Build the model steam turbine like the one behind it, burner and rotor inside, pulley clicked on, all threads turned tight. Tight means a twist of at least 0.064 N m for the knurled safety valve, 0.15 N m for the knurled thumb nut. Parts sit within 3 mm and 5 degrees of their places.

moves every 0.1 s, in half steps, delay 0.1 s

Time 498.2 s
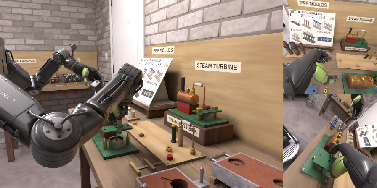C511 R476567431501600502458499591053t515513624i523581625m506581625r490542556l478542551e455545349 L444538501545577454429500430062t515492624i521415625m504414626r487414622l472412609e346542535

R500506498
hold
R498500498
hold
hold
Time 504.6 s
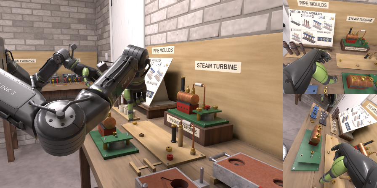C511 R490552428501600501496500600071t515488623i516605624m506543575r490540566l479539559e459538348 L444538501545577454429500430062t515492624i521415625m504414626r487414622l472412609e346542535

R535508492500520498500i500485501
R542510489500526500500t500510500i500490500
R546512489500530500500t500509499i500490499
R543512491500534500500t500510500i500490500
R539512491500534498500t500510500i500488500
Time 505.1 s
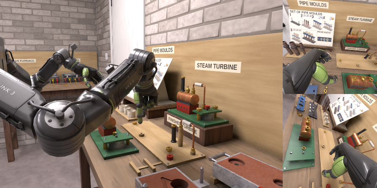C511 R501555426501600500518500598038t515509625i515582625m506544574r490540566l479539559e459538347 L444538501545577454429500430062t515492624i521415625m504414626r487414622l472412609e346542535

R537512492500534498500t500510500i500495500
R537512492500534498500t500509500i500495500
R537512492502534498500t500500499i500496499
R537514492500534498500t500499500i500499500
R537516492500534500500t500503499i500497499
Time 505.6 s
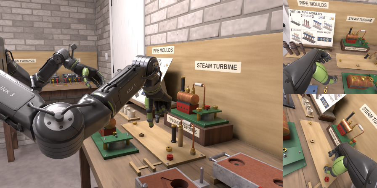C511 R512558425501600501548499588023t515520624i515572625m506544574r490540566l479539559e458539347 L444538501545577454429500430062t515492624i521415625m504414626r487414622l472412609e346542535

R535518492500534500500t501512498i501491498m500500497r500500498l500501498
R533520492500530498500t500501500i500501500m500499500r500501500l500500501
R531522492500526498500t500504500i500496500m500500499r500500499l500501500
R527526493500524498500t500497501i500503501m500500502r500500501l500500501
R519530494500520498500t500506499i500494499m500500499r500500499l500500499
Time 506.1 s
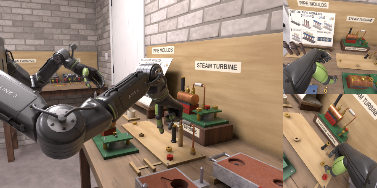C511 R522565423501600501572499569015t515525624i516568625m506543573r490540565l479540559e458541350 L444538501545577454429500430062t515492624i521415625m504414626r487414622l472412609e346542535

R510534497500512500500t500498501i500502501m500500501r500500501l500500501
R502530498500506500500i499502501
R498522498t500496501
R498512500
R498504500
